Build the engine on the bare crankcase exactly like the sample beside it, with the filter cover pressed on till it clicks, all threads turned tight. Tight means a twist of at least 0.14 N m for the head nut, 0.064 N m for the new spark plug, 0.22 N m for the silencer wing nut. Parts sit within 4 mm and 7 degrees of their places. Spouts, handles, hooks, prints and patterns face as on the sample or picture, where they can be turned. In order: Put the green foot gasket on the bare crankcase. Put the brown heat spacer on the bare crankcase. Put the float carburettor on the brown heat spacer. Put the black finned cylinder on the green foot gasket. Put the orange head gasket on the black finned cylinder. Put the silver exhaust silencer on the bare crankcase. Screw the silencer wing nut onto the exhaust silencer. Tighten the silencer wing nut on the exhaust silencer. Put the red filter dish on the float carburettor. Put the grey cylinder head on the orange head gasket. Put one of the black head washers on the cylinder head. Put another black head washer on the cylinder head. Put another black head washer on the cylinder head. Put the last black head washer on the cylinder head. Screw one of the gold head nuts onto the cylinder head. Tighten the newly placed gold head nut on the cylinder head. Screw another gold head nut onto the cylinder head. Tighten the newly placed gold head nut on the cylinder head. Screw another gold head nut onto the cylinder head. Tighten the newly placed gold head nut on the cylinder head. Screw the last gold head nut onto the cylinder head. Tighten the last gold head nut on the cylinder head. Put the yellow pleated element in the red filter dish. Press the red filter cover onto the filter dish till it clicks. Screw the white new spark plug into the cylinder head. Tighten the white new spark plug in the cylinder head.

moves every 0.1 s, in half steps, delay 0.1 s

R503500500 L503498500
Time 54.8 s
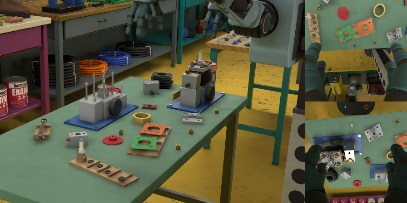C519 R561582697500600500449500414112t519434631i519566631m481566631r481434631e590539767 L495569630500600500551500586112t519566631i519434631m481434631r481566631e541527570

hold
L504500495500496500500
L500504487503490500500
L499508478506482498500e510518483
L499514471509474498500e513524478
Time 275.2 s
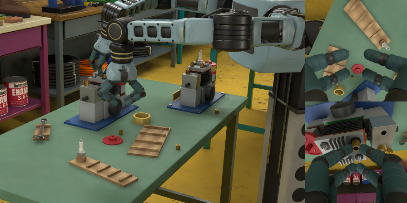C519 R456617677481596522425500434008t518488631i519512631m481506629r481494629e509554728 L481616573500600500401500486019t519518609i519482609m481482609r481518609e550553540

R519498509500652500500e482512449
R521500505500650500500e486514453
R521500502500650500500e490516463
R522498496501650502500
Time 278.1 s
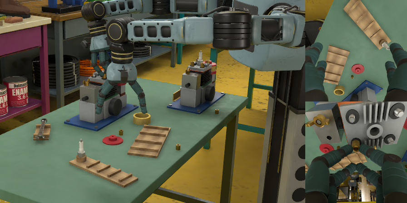C519 R462617672525596485554500584009t518487631i519512631m481506629r481493629e509560728 L481616574500600500401500486104t519560632i519440631m481439632r481561632e550552540

R507488510500422500500t500496500i500504500m500505500r500495500 L518508514503498500500t500489500i500511500m500510500r500489500
R508490514500384500500 L523512518504498502500t500489500i500512500m500511500r500489500
R506494515500364500500i500504500m500505501r500495501 L529516523506498501500t500489500i500512500m500511500r500489500
R502496516500358500500m500505502r500495502e486486458 L535522531507498502500t500489500i500511500m500511500r500489500
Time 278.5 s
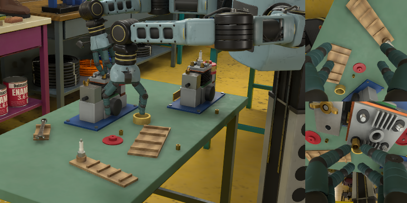C519 R463616674529596500501500600017t518483631i519516632m481511629r481489629e507560723 L485618576499600502401499485073t519545631i519455631m481454632r481545631e552553538

R497498517500356500500m500505502r500495502 L543526538508496501500t500489500i500512500m500511500r500489500
R495498516502356499500i500500499 L548528544510496503500t500489500i500512500m500511500r500489500
R491498514502354499500m500503501r500497501 L552530546510496503500t500488500i500512500m500511500r500489500
R488498511502354499500e501488502 L554532550511496502500t500488500i500512500m500512500r500488500
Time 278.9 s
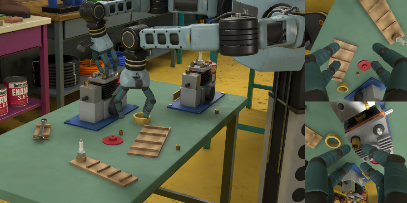C519 R461616677520596522426500568018t518483631i519517631m481516631r481484631e506558719 L492623583497600507401498483047t519532632i519468631m481466632r481533632e555555535

R486498508500354500500e502486513 L555534551511496502500t500488500i500512500m500512500r500488500
R484498505500356500500e507482522 L556534553511496502500t500494500i500506500m500512500r500492500
R484500502500356500500 L556536553511496502500t500495500i500506500m500506500r500494500
R485500496502356499500 L558536552511494502500t500497499i500503499m500503499r500497499
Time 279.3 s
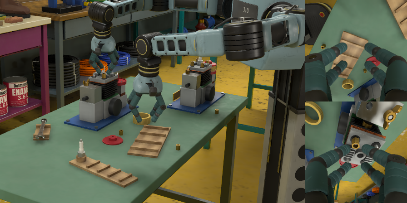C519 R458615678500596529400500501018t518483631i519517631m481517631r481483631e506555721 L500628591496599512402498481028t519521632i519478631m481477632r481523632e557557534

R485498493500356500500 L558534552511494502500t500494498i500508498m500507498r500492498
R489498488500356500500e518496549 L558536552511496502500t500499500i500501500m500502500r500498500
R490498487500354500500e520492547 L555536551511496502500t500501500m500501500r500499500
R494498485500354500500 L555538551511496502500
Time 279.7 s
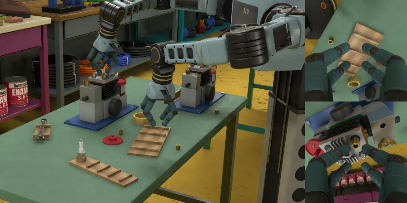C519 R455615676476596517441500419018t518483631i519517631m481517631r481483631e510554731 L510635601494598518403499478020t519518631i519482631m481481631r481519631e559561532

R497500485502354499500 L554540550511496502500e503526500
R503502483500356500500 L552542546511496502500e501522502
R505508484500356500500 L546542543511496502500
R508510487500380500500 L542542536
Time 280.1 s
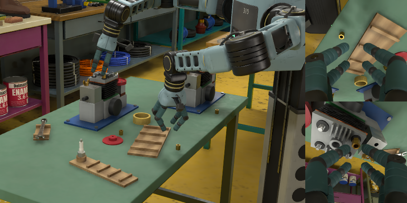C519 R454616673471596497510500401018t518483631i519517631m481517631r481483631e513554737 L518641608493597523403499475023t519519631i519481631m481481631r481519631e560564532

R505506494500424503500 L535540531507498500500
L528538524506498501500
L520532517
L513526510
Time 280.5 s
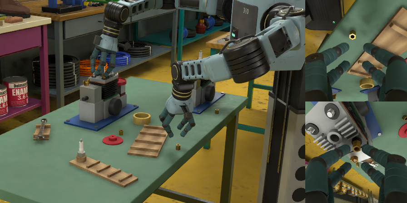C519 R455617672474596485551500414018t518483631i519517631m481517631r481483631e515556741 L523648613492596527403500474023t519519631i519481631m481481631r481519631e559569533

L509522506
L507516502
hold
hold
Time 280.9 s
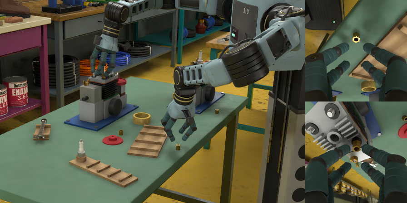C519 R455617672474595485552500414018t518483631i519517631m481517631r481483631e516556741 L524651614492596528404500474023t519519631i519481631m481481631r481519631e559571534

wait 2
R502498499500504500500t500505500i500496500m500495500r500505500
R502498499502506499500
R502498499502508499500t500505500i500496500m500495500r500505500
R503498500500506500500t500501500i500499500m500499500r500502500
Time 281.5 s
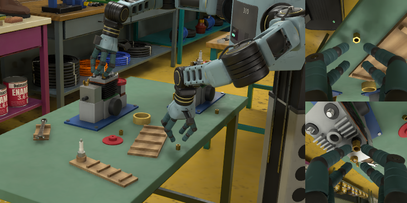C519 R455617672474596486550500413011t518487631i519514631m481513631r481487631e515556740 L525652614492596528404500474023t519519631i519481631m481481631r481519631e559572534

R503500500500506500500t500504498i500495498m500495498r500505498
R501500502500512500500t500507497i500490496m500491496r500510496
R499500506500550500500t500508496i500488495m500489495r500511495
R497498510500592500500
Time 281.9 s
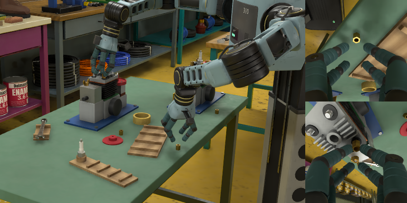C519 R455617672474596487546500411009t518488631i519513630m481509630r481491630e515556740 L525652614492596528404500474023t519519631i519481631m481481631r481519631e559572534

R500498513500624500500t500508497i500488495m500493497r500507497e479494465
R502498516500638500500e474488452
R505498516501644502500
R509498516501644502500
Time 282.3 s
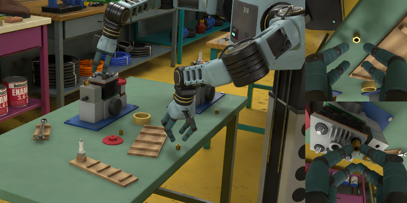C519 R454617675472596504488500401008t518488630i519513630m481506628r481494629e512555736 L525652614492596528404500474023t519519631i519481631m481481631r481519631e559571534

R512498513501644502500
R516498511501644502500
R517498510501644502500e482508449
R519498506501644502500e486508453
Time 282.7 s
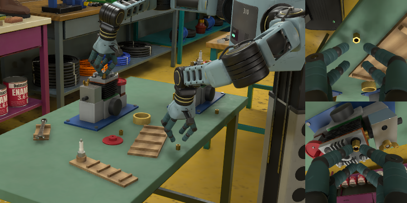C519 R456617678486596526413501451008t518488631i519512630m481506629r481494629e508556725 L525652614492596528404500474023t519519631i519481631m481481631r481519631e559572534

R520498503501644502500e488506457
R520498497501644502500e491510464
R519498496500644500500e493512473
R518498491500644500500e495512484
